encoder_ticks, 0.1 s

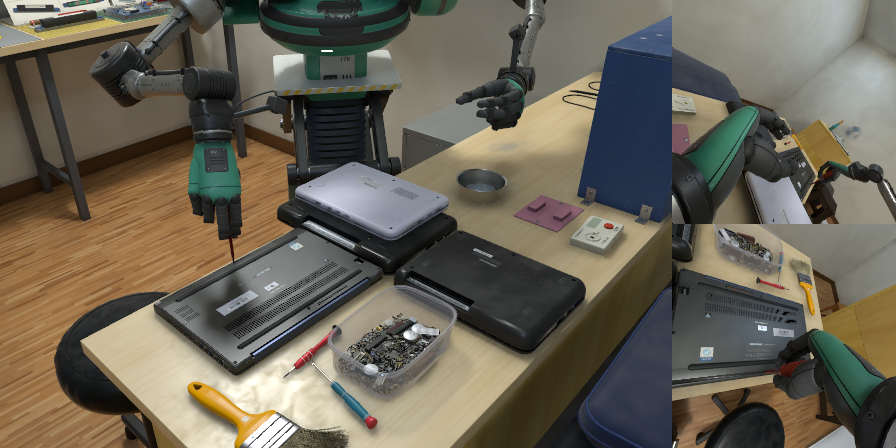R joints 46 49 -42 106 42 -81 32, 531 -232 88, -16 -9 -98, 98 9 -17, 10, tips 15 33 124, 24 58 125, 6 56 125, -10 43 56, -22 42 51. L joints -66 59 31 138 41 22 95, 362 211 207, 37 -93 -2, -93 -36 -3, 42, tips 15 -18 124, 23 -75 126, 6 -75 125, -10 -40 66, -21 -39 60. Torso joints 228. Base. Camera 1373 -137 584, -85 8 -51, 11 99 -2
2573,2600,1575,3251,2529,1125,2414,10,15,33,124,24,58,125,6,56,125,-10,43,56,-22,42,51,1295,2715,2403,3612,2516,2300,3126,42,15,-18,124,23,-75,126,6,-75,125,-10,-40,66,-21,-39,60,228,0,0,2048

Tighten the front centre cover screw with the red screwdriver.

2573,2553,1572,3245,2429,1022,2622,1,17,49,119,22,49,122,6,53,124,-10,44,56,-21,42,50,1297,2715,2402,3612,2517,2299,3126,42,15,-18,125,23,-75,126,6,-75,125,-10,-41,66,-21,-39,60,228,0,0,2048
